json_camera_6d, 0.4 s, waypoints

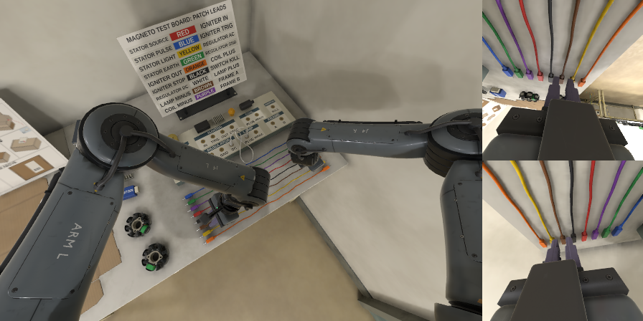R 281 -4 760, 45 8 89, -52 -79 34, 15. L -99 205 669, -46 58 68, 48 80 -35, 15. Base. Head -3 66. Camera 736, 0 -40 -92
{"right": {"position": [0.281, -0.004, 0.760], "rotation": [-0.727, 0.612, 0.310, -0.518, -0.786, 0.336], "gripper": 0.015}, "left": {"position": [-0.099, 0.205, 0.669], "rotation": [0.744, -0.165, 0.647, 0.484, 0.801, -0.353], "gripper": 0.015}, "base": [0.000, 0.000, 0.000], "head": [-0.052, 1.159]}

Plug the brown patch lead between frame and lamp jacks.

{"right": {"position": [0.301, -0.013, 0.772], "rotation": [-0.660, 0.610, 0.439, -0.505, -0.793, 0.342], "gripper": 0.015}, "left": {"position": [-0.121, 0.218, 0.673], "rotation": [0.662, -0.082, 0.745, 0.490, 0.799, -0.347], "gripper": 0.015}, "base": [0.000, 0.000, 0.000], "head": [-0.053, 1.159]}
